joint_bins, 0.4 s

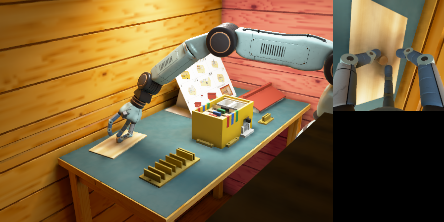R joints 2 72 53 46 30 -15, 770 59 38, 46 34 -82, 84 -46 29, 35, tips 0 -26 146, 22 13 147, -22 13 146. Torso joints 314. Base. Camera 71 1117 663, 38 -84 -39, -92 -40 -3

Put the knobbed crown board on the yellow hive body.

128 131 125 128 128 126 63 128 128 128 128 128 128 128 128 128 128 128 128 128
